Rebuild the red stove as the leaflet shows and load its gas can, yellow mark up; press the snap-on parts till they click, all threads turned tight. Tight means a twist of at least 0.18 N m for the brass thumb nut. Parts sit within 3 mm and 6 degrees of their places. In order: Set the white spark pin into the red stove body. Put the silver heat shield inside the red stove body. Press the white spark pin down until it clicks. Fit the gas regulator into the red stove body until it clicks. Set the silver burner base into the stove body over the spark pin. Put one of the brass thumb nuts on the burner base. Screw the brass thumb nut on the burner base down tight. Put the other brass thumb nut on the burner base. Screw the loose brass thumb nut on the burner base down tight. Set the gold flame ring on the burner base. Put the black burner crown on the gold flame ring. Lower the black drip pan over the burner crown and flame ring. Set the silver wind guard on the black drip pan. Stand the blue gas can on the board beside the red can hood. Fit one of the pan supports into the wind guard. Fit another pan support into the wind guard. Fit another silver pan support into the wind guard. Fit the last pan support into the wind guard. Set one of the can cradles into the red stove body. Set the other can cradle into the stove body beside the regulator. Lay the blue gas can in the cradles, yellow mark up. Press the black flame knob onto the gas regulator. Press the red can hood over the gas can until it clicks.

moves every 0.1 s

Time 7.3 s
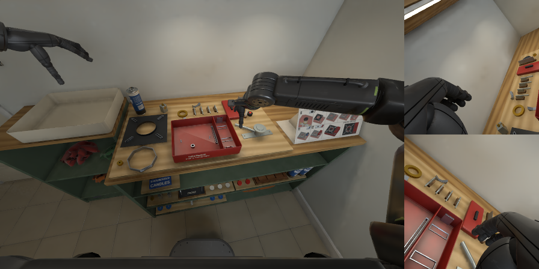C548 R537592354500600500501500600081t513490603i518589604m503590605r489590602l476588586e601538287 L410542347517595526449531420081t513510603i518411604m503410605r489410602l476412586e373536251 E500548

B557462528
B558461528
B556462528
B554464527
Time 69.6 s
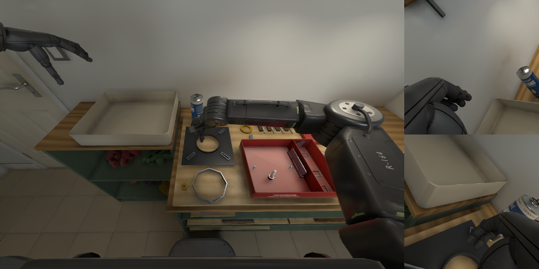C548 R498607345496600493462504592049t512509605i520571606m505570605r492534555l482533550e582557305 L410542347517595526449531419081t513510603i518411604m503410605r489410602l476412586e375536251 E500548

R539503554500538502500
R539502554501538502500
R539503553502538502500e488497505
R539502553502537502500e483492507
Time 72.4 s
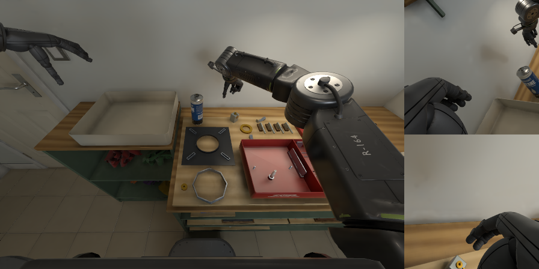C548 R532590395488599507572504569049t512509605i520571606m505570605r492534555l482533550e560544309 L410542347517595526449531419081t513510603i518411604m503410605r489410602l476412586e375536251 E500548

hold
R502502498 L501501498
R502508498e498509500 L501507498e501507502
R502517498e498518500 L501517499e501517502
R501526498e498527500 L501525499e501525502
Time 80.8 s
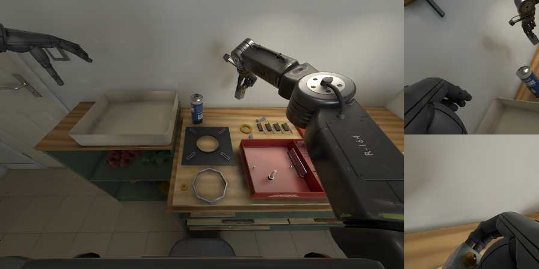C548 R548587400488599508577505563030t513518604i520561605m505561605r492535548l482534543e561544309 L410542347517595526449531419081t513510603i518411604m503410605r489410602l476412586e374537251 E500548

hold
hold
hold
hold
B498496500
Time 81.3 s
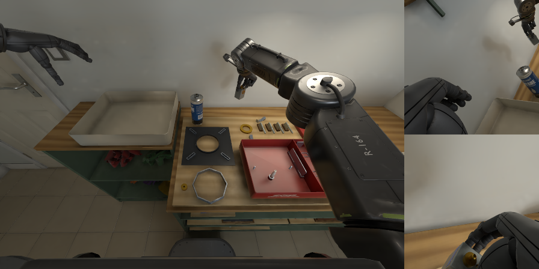C548 R548586400488599508577505563030t513518604i520561605m505561605r492535548l482534543e560544309 L410542347517595526449531419081t513510603i518411604m503410605r489410602l476412586e374537251 E500548

B493489500
B488479500
B483470501
B478461501
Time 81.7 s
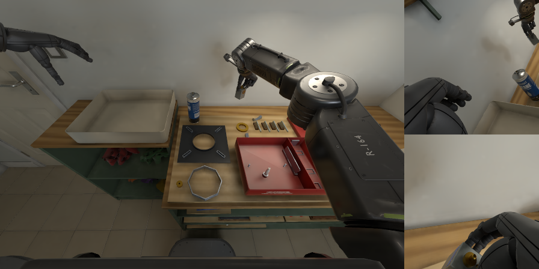C548 R549586400488599508577505563030t513518604i520561605m505561605r492535548l482534543e563543308 L411543346517595526449531419081t513510603i518411604m503410605r489410602l476412586e376536250 E500548

B473454501
B470449500
L501499498 B468445501
B466442501
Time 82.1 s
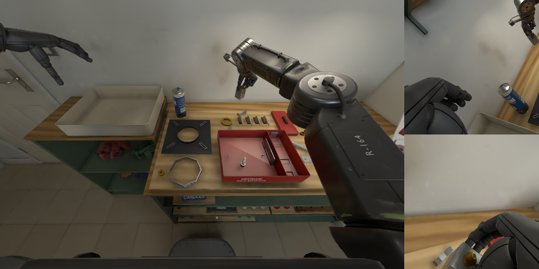C548 R548586400488599508577505563030t513518604i520561605m505561605r492535548l482534543e561544309 L410542347517595526449531419081t513510603i518411604m503410605r489410602l476412586e375536251 E500548

Rt502529490m500484495r500501499l500501499 B466441501
B466442501
B468444501
B470448501
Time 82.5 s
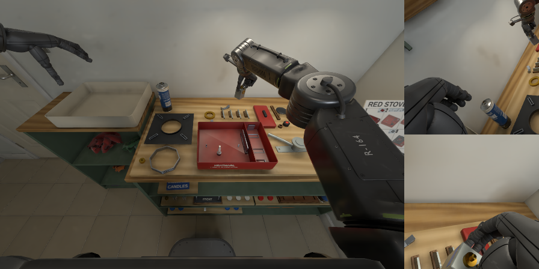C548 R548586400487599508577505563030t512518604i520561605m506561605r492535547l482535543e563544307 L410542347516595526449531419081t513510603i518411604m503410605r489410602l476412586e377537249 E500548

B473454500
B476460500
B481468500
B487476501
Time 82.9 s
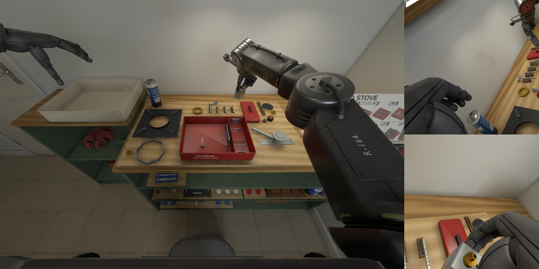C548 R548586401487599508577505563030t512518604i520561605m506561606r492535547l482535543e559544310 L410542347516595526449531419081t513510603i518411604m503410605r489410602l476412586e373537251 E500548

B492486500
hold
hold
hold
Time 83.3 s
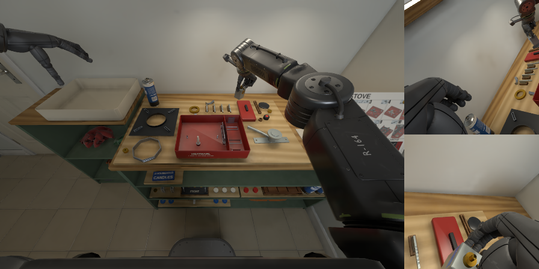C548 R548587401487599508577505563030t512518604i520561605m506561606r492535547l482535543e559544309 L410542347516595526449530419081t513510603i518411604m503410605r489410602l476412586e374536251 E500548

hold
hold
hold
hold
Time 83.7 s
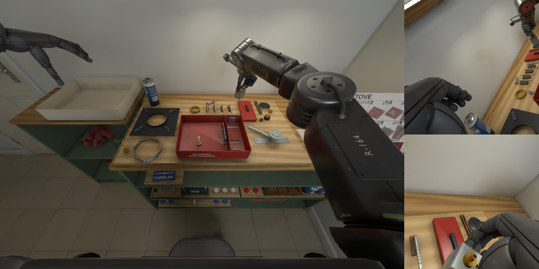C548 R548586400488599508577505563030t512518604i520561605m506561606r492535547l482535543e560544309 L410542347516595526449531419081t513510603i518411604m503410605r489410602l476412586e374537251 E500548

hold
hold
Rt504529489r499501500
hold
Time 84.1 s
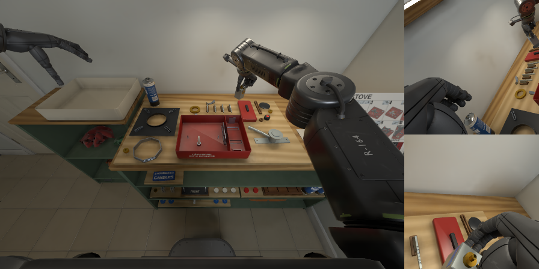C548 R548586400488599508577505563030t512518604i520561605m506561606r492536547l482535543e561544309 L410542347517595526449531419081t513510603i518411604m503410605r489410602l476412586e375537251 E500548

hold
R501502491500491500500
R500505483500483500500
R500508475500474500500
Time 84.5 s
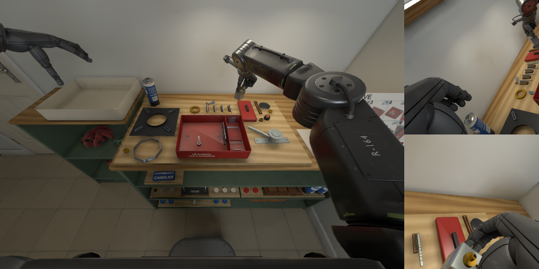C548 R548587399488599507574505567030t513518604i520561605m506561605r491536547l482535543e567543308 L410542347517595526449531419081t513510603i518411604m503410605r489410602l476412586e375537251 E500548

R500509471500470501500
R499510469500467501500
R499510469500466501500e546504481
R498511469500466501500e541504480
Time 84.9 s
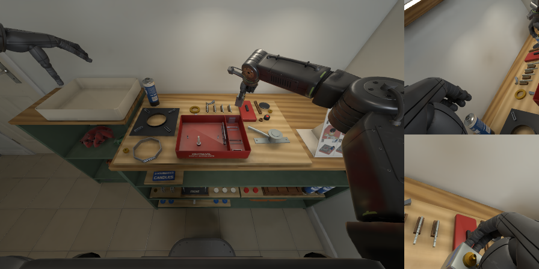C548 R547591389486599502542504591030t513518604i520561605m506561605r491536547l482535543e585543302 L410542347517595526449531419081t513510603i518411604m503410605r489410602l476412586e374537251 E500548

R498511469500466501500
R498511470500466501500
R499511470500466501500
R499510470500466501500
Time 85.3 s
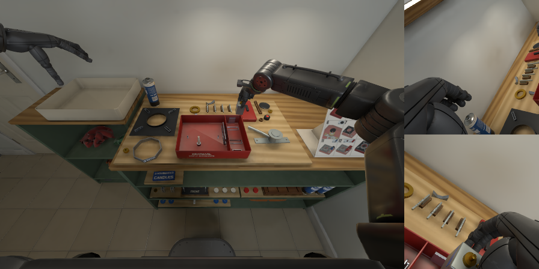C548 R546595379486599496504504600030t513518604i520561605m506561606r491536547l482535543e597546296 L410542347517595526449531419081t513510603i518411604m503410605r489410602l476412586e374537251 E500548

R499511470500466501500
R498511470500466501500
R498511470500466501500e515511488
R498511470500466501500
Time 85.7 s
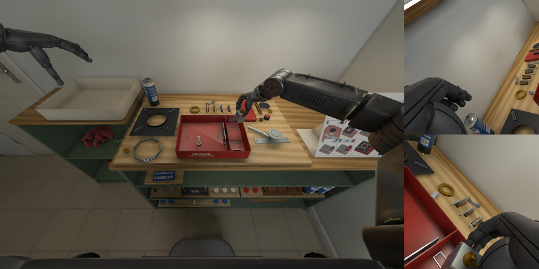C548 R545599369488599491465504593030t513518604i520561605m506561606r491536547l482535543e604550291 L410542347517595526449531419081t513510603i518411604m503410605r489410602l476412586e374537251 E500548

R498511470500466501500
R498511470500466501500
R497511470500466501500
R497511470500466501500
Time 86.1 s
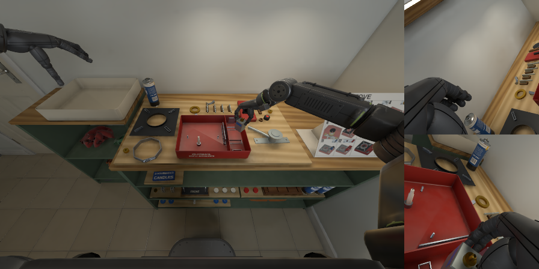C548 R544604359492599487431504572030t513518604i520561605m506561606r491536547l482535542e607555287 L410542347517595526449531419081t513510603i518411604m503410605r489410602l476412586e374537251 E500548

R497511470500466500500
R498511470500466500500e499509501
R498511470499466501500
R497511469499466501500
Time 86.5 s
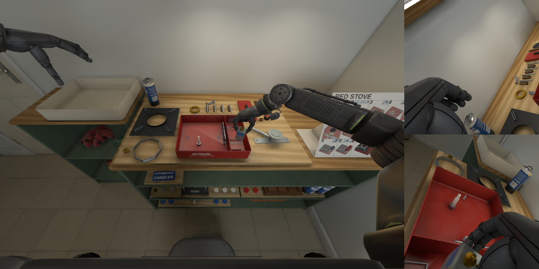C548 R543607349497599485408504540030t513518604i520561605m506561606r491536547l482535543e608558287 L410542347517595526449531419081t513510603i518411604m503410605r489410602l476412586e374536251 E500548

R497511470499466501500
R497514473500469501500
R498518477499474501500
R499523485499483500500
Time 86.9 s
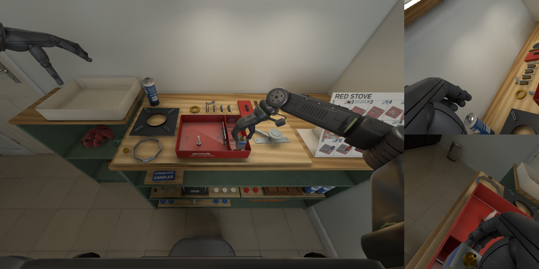C548 R542612340502599485400503504030t513518604i520561605m506561606r491536547l482535543e607562287 L410542347516595526449531419081t513510603i518411604m503410605r489410602l476412586e374536251 E500548

R500525492
R501518496e496505503
R500509498
hold
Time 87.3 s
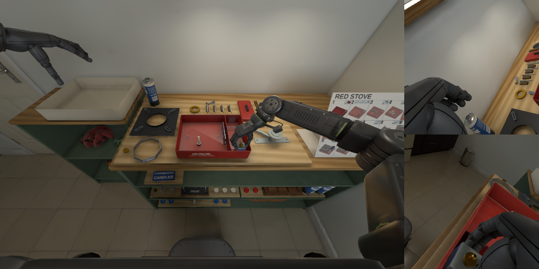C548 R542619338504599484400503497030t513518604i520561605m506561606r491536547l482535543e605564288 L410542347516595526449531419081t513510603i518411604m503410605r489410602l476412586e374536251 E500548

hold
hold
R501499499
Rt504529490m498483494
hold
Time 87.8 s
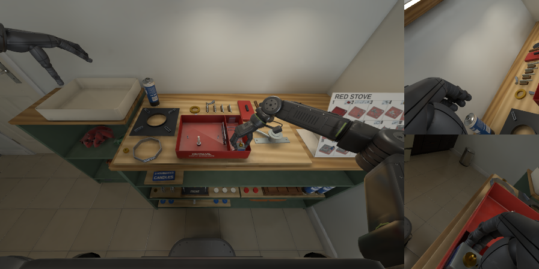C548 R542620338504599484400503497030t513518604i520561605m505561605r491536547l482535543e605564288 L410542347517595526449531419081t513510603i518411604m503410605r489410602l476412586e374536251 E500548

hold
R500499500
hold
Rm500485495
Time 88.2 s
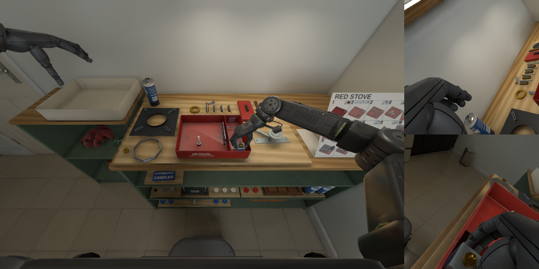C548 R542620338504599484400503497030t514518604i519561605m504560605r491536547l482535543e605564288 L410542347516595526449531419081t513510603i518411604m503410605r489410602l476412586e374537251 E500548

R501499499
hold
R501499498501500500500t501529490m500485494
R500499498503500501500
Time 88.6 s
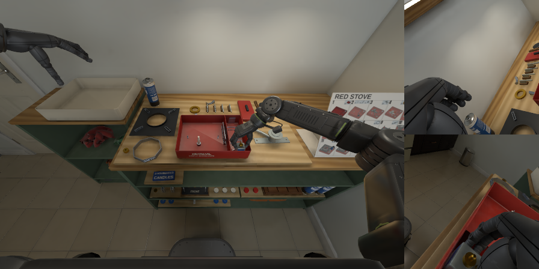C548 R542620338504599485400503497030t514518604i519561605m504560606r491536547l482535543e605564288 L410542347516595526449531419081t513510603i518411604m503410605r489410602l476412586e374536251 E500548

R500499499504499501500
R500502499504499501500
R501505499
R501507499
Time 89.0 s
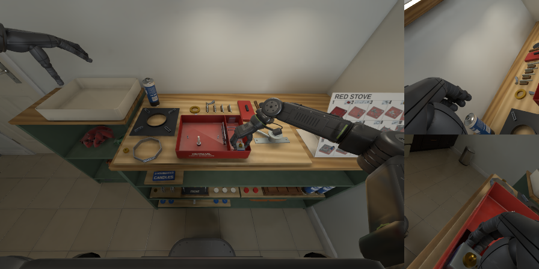C548 R542620338503599488400502496030t514518604i519561605m504560606r491536547l482535543e606565287 L410542347517595526449531419081t513510603i518411604m503410605r489410602l476412586e374537251 E500548

R501507499t500529490i499484496
R500505499
hold
hold
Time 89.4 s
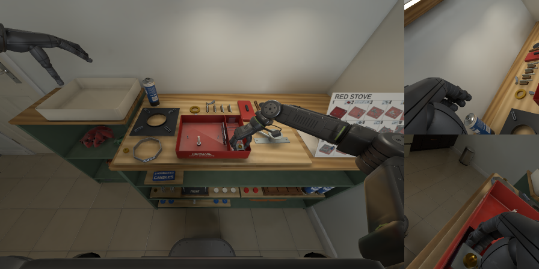C548 R542623338503599488400502496030t512518604i520561605m504560606r491536547l482535543e606566287 L410542347516595526449531419081t513510603i518411604m503410605r489410602l476412586e374537251 E500548

hold
R501502499t503535486i499482494m500482492
R501504499t506546475i497474491m500475488
R501506499t506548473i497473490m500474487
R501508499t507549471i497472489m499473486
R501511499
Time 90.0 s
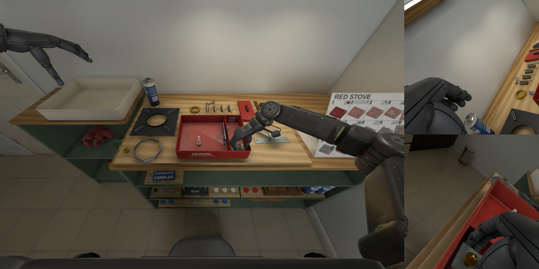C548 R542623339503599489400502497029t512518604i519560605m506560605r491536547l482535543e606567288 L410542347517595526449531420081t513510603i518411604m503410605r489410602l476412586e374537252 E500548

R501512499
R501513499t508549470i500472489m498473487
hold
hold
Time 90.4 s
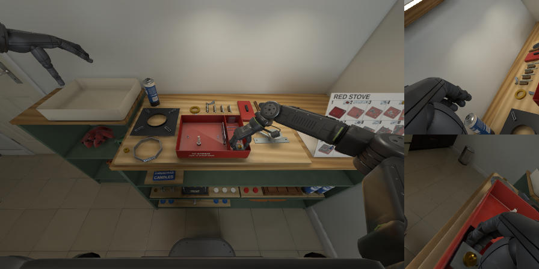C548 R542624340502599489400502497029t513518604i521560605m506559605r491536547l482535543e606567289 L410542348517595526449531420081t513510603i518411604m503410605r489410602l476412586e375537253 E500548

hold
hold
hold
R502507498
R502503498
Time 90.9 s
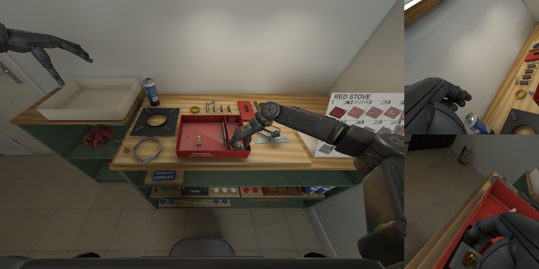C548 R542624340502599489400502497029t514517604i525558605m507559604r491536547l482535543e606567288 L410542347517595526449531419081t513510603i518411604m503410605r489410602l476412586e375536252 E500548

R502499498
R502496497
R502496497
hold
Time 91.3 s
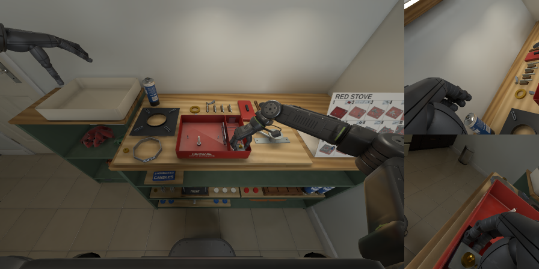C548 R542623338503599489400502497029t514517605i525558605m507559604r491536547l482535543e606566287 L410542347517595526449530419081t513510603i518411604m503410605r489410602l476412586e374536251 E500548

hold
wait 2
R501497498
R501496498
hold
